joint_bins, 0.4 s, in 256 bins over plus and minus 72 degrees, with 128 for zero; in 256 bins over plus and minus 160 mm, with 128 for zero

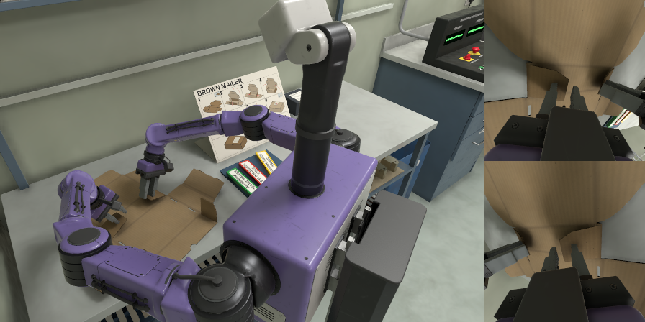R joints 84 17 79 49 -41 -76 45, 645 -66 42, 0 43 -90, 1 -90 -43, 28. L joints 85 16 76 48 -39 -75 44, 646 59 43, 0 -44 -90, 0 -90 44, 28. Torso joints 788. Base. Camera -123 469 856, 45 -65 -61, -83 -56 -1

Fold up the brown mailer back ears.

140 130 115 133 124 116 142 75 139 129 116 131 125 113 141 77 128 128 128 128
